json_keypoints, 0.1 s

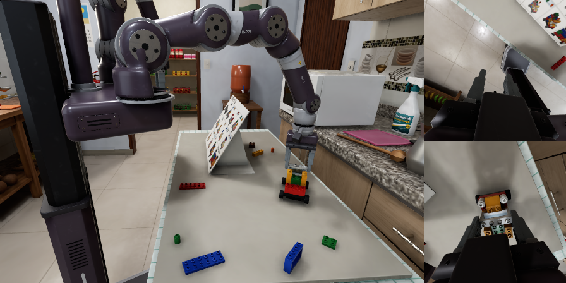R 556 -245 909, 1 0 -100, 63 -77 1, 63. L 266 361 1138, 0 0 -100, -2 -100 0, 40. Base. Camera -66 -721 1262, 47 81 -34, 87 -49 1
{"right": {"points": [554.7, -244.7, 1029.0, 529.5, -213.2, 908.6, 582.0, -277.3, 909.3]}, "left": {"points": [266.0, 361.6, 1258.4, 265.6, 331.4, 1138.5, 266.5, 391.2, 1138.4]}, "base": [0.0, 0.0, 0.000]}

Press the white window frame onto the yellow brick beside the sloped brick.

{"right": {"points": [556.4, -245.5, 1028.0, 532.6, -216.8, 908.1, 579.4, -274.0, 907.9]}, "left": {"points": [266.2, 361.6, 1258.4, 265.9, 331.3, 1138.5, 266.8, 391.2, 1138.3]}, "base": [0.1, 0.0, 0.000]}
